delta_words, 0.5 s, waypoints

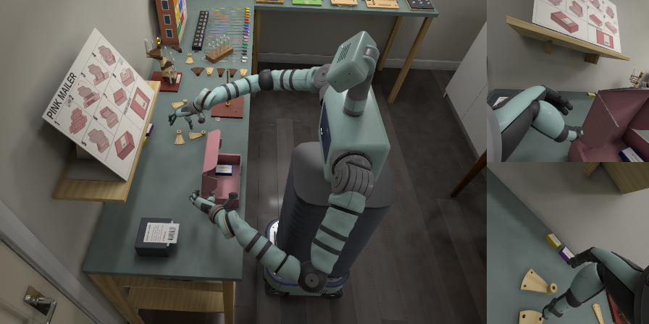R -251 1110 1106, -16 99 2, -98 -16 14, 81, tips 13 -8 104, 17 85 106, 4 87 105. L -114 1036 692, -2 50 87, 100 9 -3, 34, tips 13 -16 105, 17 -63 105, 3 -62 105. Base. Camera 2042, 2 78 63, 100 -2 0

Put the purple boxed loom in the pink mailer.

R left 33 down 3 tipleft 1 close 1t500501500i500501500m500500500 L right 0 tipaway 0 open 1t500500500i500500500m500500500 B500500500
